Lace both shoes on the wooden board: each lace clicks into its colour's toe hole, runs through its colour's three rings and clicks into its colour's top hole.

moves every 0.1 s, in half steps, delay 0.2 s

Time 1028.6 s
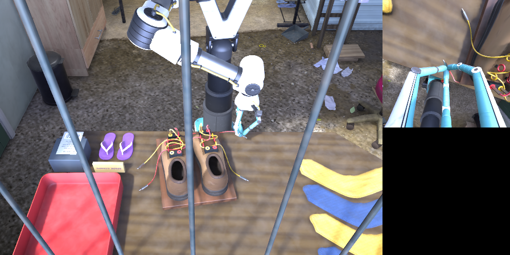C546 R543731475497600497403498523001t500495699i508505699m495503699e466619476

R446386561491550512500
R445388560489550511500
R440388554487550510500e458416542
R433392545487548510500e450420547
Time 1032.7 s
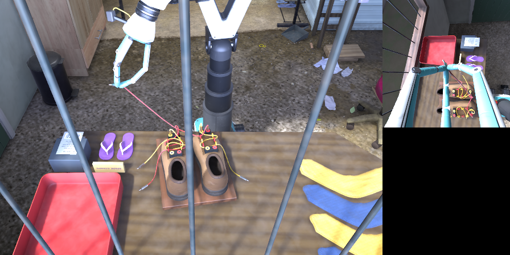C546 R446648441455585472534545583001t500495699i508505699m495503699e413588522

R487518579520480486500e444548551
R482522596524476482500e429578556
R480526606526474478500
R480528608526472478500
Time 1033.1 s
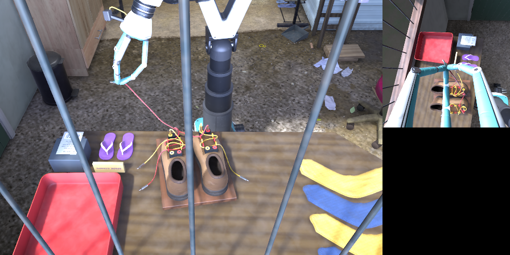C546 R445650451462590477529536589001t500495699i508505699m495503699e405595528

R481528609525472475500
R481528611519470473500
R481528611512468468500
R483526609504464467500
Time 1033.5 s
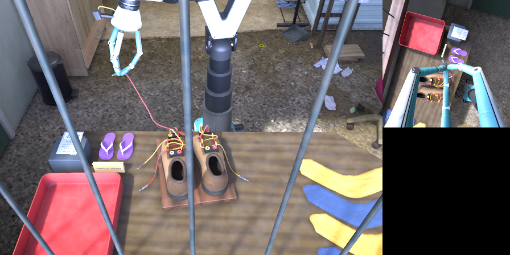C546 R442656469478596485518519597001t500495699i508505699m495503699e394611540

R491522606500460468500
R508514595494454472500e484622586
R527504579492448477500e490592576
R551492563487442484500e497550559
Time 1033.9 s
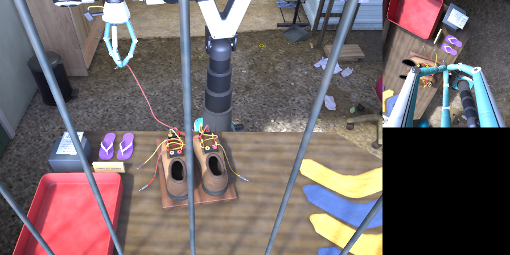C546 R440661487500599485500515599001t500495699i508505699m494503699e388635554

R573480550485434490500e499522530
R593470536490428503500
R606466526499424514500
R613464514506422524500
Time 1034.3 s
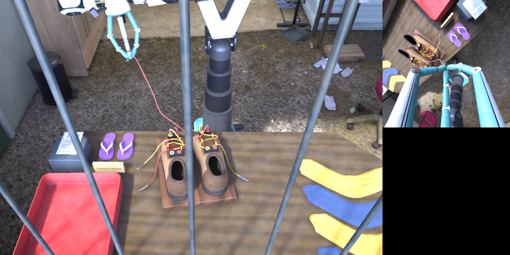C546 R449659497515597480468524592001t500495699i508505699m494503699e387639560

R617468507510422525500
R617476502510420523500e544374397
R617482498512420520500e556380400
R614486493514422518500e566386401
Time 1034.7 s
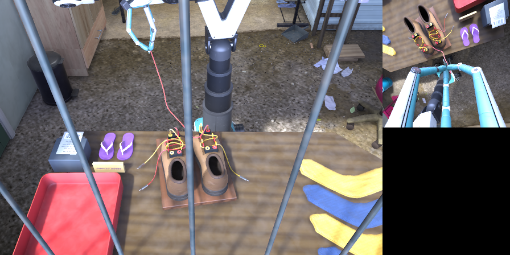C546 R467654500509599488428515568001t500495699i508505699m494502699e392618542

R608490488513426516500
R588494489511440511500
R563494492505458504500
R534496500502476501500
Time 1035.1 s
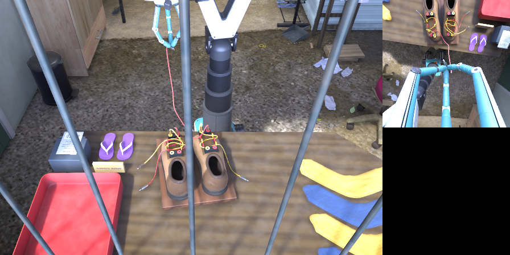C546 R485652499501600498405501530001t500495699i508505699m494502699e405600525

hold
R506498502
hold
hold
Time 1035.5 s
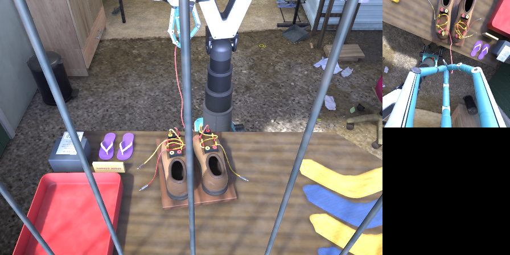C546 R491652498499600500401499516001t500495699i508505699m494502699e408597521

R503498503
hold
hold
hold
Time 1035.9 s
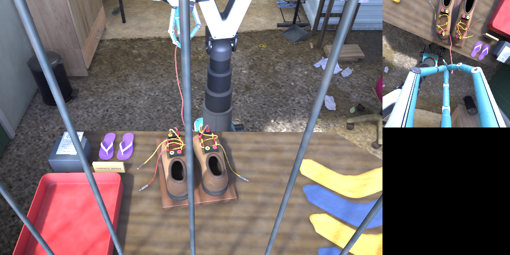C546 R491652498500600500401500516001t500495699i508505699m494502699e408597521

hold
hold
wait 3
R503510499
R503528497
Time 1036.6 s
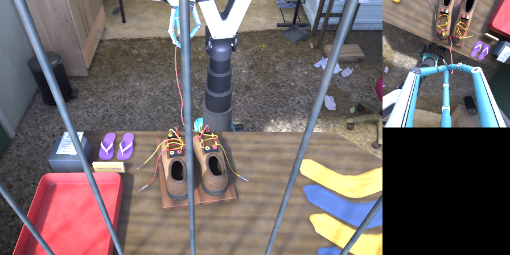C546 R491652498500600500401500516001t500495699i508505699m494502699e408597521

R505560491
R506588485e487536495
R506614479e488540491
R507628477
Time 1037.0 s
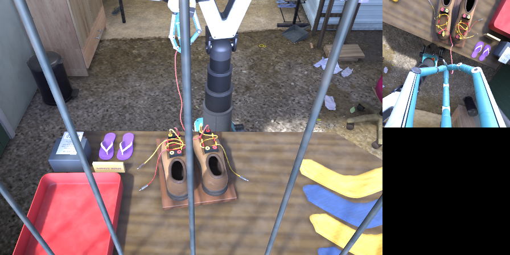C546 R492661496500600500401500516001t500495699i508505699m494502699e408600519

R507632477
R507634477
R508632473498498499500e500548477
R509626467498496499500e503542475
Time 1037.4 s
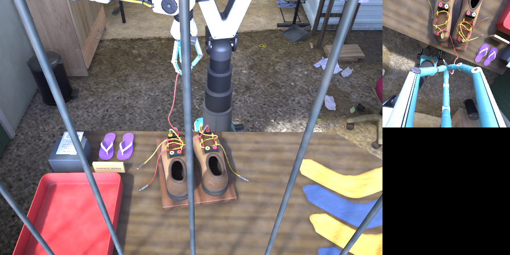C546 R492683492499600501401499516001t500495699i508505699m494502699e408607515

R510618459498492499500e512538470
R512610451498488499500e520532465
R519592445498482506500e537522450
R525574441497478514500
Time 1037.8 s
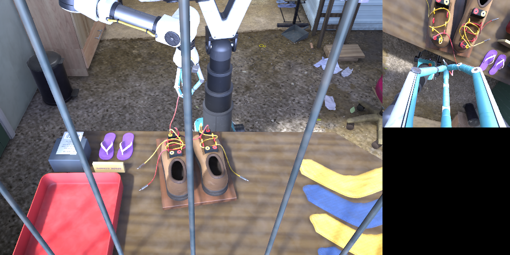C546 R494703485500600501401500513001t500495699i508505699m494502699e411613509

R536548441497472525500
R545528440496468533500
R548514442498466538500
R550508444499464540500
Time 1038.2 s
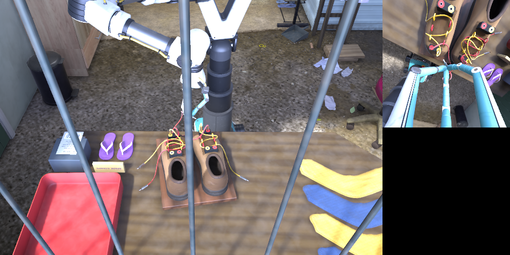C546 R498714475488599499401488498001t500495699i508505699m494502699e426613495

R548510448501464537500
R545514455500464532500
R542522465498466521500
R535528475498466512500
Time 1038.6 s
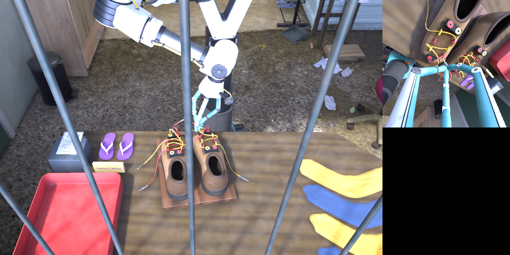C546 R505716465468595494408467478001t500495699i508505699m494502699e448611483

R530528484498470506500e538506485
R523524490499476502500
R515516495497484501500
R510508497498492499500
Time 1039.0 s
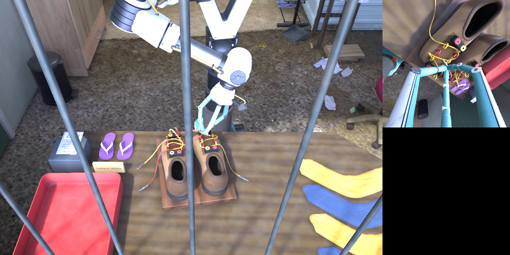C546 R510720461464592488416462462001t500495699i508505699m494502699e458612480

hold
hold
hold
R505502504502496505500
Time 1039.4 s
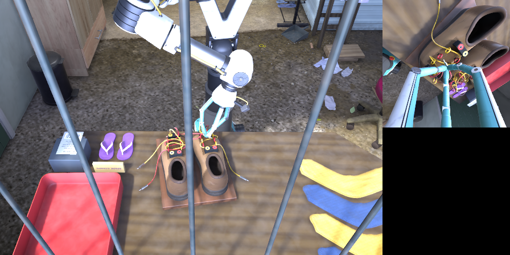C546 R511722460465592486417462459001t500495699i508505699m494502699e459613479

R507508505503492508500
R509512505503492508500
R509514504502496505500
R510512502
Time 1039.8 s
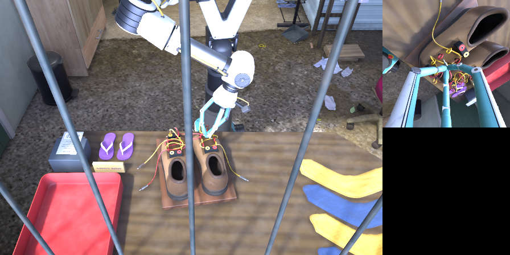C546 R511723460462592486419460456001t500495699i508505699m494502699e461613478

R513510501
R513508501499494497500
R513506501500488496500
R508504501500482496500
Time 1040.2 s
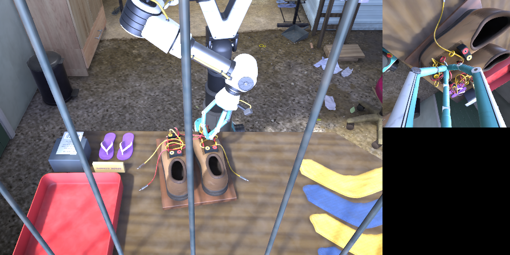C546 R513725460462591486420460455001t500495699i508505699m494502699e464615478

R506502500498480493500
R502498501498482489500
R500494500501488481500
R495496502502490473500
